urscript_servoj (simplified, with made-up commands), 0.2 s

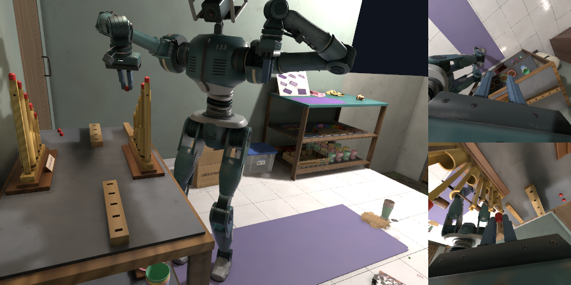R joints 112 29 -107 86 -60 103 30, 440 -162 293, -31 -14 -94, 42 -91 0, 15. L joints 111 75 -77 123 -66 114 -35, 316 315 365, 0 0 -100, 100 2 0, 31. Torso joints 428. Base. Camera 1231 541 456, -87 -37 -33, -42 90 8
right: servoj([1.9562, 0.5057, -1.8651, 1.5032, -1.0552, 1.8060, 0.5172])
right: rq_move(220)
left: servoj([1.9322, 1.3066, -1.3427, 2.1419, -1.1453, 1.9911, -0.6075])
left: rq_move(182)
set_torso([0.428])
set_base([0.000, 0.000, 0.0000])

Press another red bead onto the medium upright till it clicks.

right: servoj([1.9511, 0.4198, -1.8423, 1.4575, -1.0077, 1.7941, 0.6277])
right: rq_move(255)
set_base([0.000, 0.000, -0.0002])
